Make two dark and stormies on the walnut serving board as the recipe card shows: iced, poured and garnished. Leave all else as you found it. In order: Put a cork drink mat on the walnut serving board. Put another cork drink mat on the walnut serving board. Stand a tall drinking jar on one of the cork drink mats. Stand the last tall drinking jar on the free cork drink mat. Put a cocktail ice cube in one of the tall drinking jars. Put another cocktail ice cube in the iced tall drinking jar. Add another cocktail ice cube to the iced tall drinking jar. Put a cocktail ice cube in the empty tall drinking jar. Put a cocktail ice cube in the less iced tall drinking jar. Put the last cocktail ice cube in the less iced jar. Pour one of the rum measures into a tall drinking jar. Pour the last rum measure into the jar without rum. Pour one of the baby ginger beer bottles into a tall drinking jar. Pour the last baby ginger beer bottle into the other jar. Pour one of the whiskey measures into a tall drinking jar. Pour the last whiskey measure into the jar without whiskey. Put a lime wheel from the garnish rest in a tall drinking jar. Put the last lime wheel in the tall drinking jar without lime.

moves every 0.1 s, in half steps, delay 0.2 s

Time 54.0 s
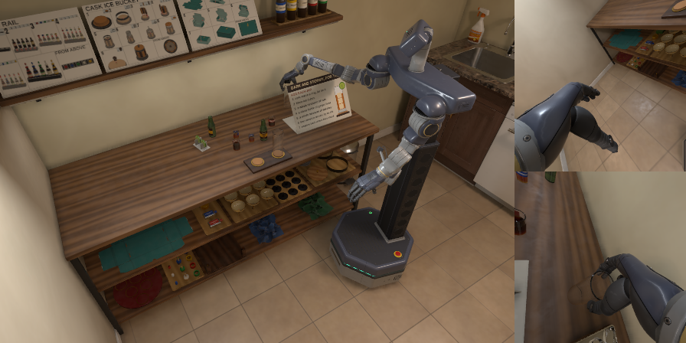C541 R542795790500600500402500518056t515510625i524581626m506580626r490540566l479539559e629747740 L606780528499600504598501521096t515512623i521394624m504394625r487393622l472396602e649790570

Rt501514499i499496499m500492498r500500498l500501499
Rt502527496i499490498m499487496r500500497l500500498
Rt502534493i499485497m499484495l501500497
Ri499485498r500500497l501500497
Rt502533493i499483498m500482496r500500497
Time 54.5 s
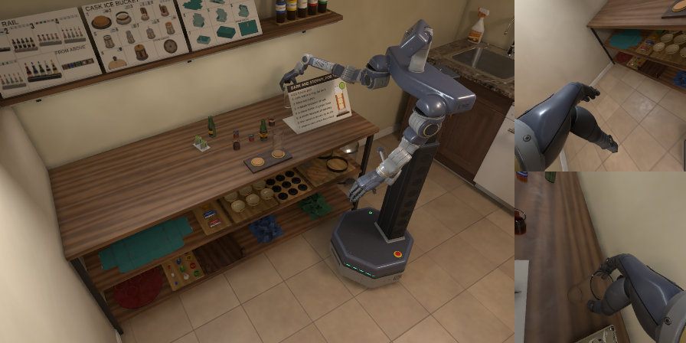C541 R542795790500600500402500518053t516511624i524579625m506579625r490540564l479539558e629747740 L606780528499600504598501521096t515512623i521394624m504394625r487393622l472396602e649790570

Rl500500498
Rr500500497l500500498
R502494498
R502478498i498484497r499500497l500501498e503486507
R501456496
